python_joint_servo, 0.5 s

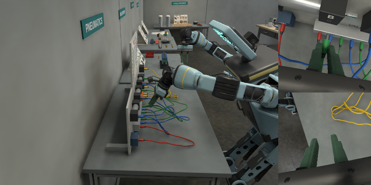R joints 141 77 -85 102 115 -109 -54, 411 -414 280, 2 24 -97, 100 -3 1, 27. L joints 138 30 -108 86 84 -67 59, 664 164 199, 51 -1 -86, 0 -100 1, 13. Torso joints 408. Base. Camera 654 1273 761, 6 -91 -40, -100 -6 -2
right.servo_j([2.464, 1.343, -1.481, 1.788, 2.013, -1.901, -0.950])
right.gripper.move(0.027)
left.servo_j([2.411, 0.517, -1.877, 1.497, 1.463, -1.175, 1.025])
left.gripper.move(0.013)
torso.move(0.408)
base.move(0.000, 0.000, 0.000)

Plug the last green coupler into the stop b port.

left.servo_j([2.407, 0.501, -1.885, 1.464, 1.465, -1.160, 1.011])
left.gripper.move(0.000)
